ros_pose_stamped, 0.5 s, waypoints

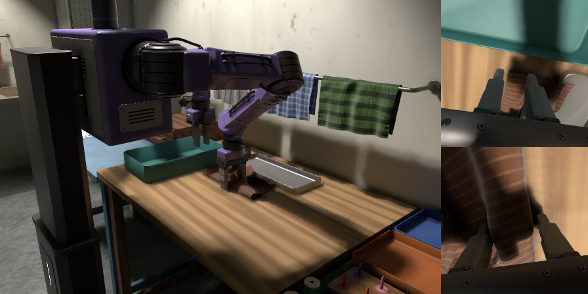R 425 -35 15, 0 0 -100, -100 1 0, 64. L 413 125 122, 0 0 -100, 100 -1 0, 31. Base. Camera -330 -939 536, 58 75 -32, 79 -62 -1
right_pose: {position: {x: 0.4248, y: -0.0351, z: 0.0152}, orientation: {x: 0.704, y: -0.711, z: 0.002, w: 0.001}}
right_gripper: {position: 0.0636}
left_pose: {position: {x: 0.4132, y: 0.1251, z: 0.1216}, orientation: {x: 0.710, y: 0.704, z: 0.002, w: 0.001}}
left_gripper: {position: 0.0312}
base: {forward: 0.0000, left: 0.0000, turn_left: 0.000}

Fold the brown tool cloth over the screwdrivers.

right_pose: {position: {x: 0.4223, y: -0.0345, z: 0.0156}, orientation: {x: 0.704, y: -0.711, z: 0.002, w: 0.001}}
right_gripper: {position: 0.0563}
left_pose: {position: {x: 0.4131, y: 0.1250, z: 0.1216}, orientation: {x: 0.710, y: 0.704, z: 0.002, w: 0.001}}
base: {forward: -0.0001, left: 0.0000, turn_left: 0.000}
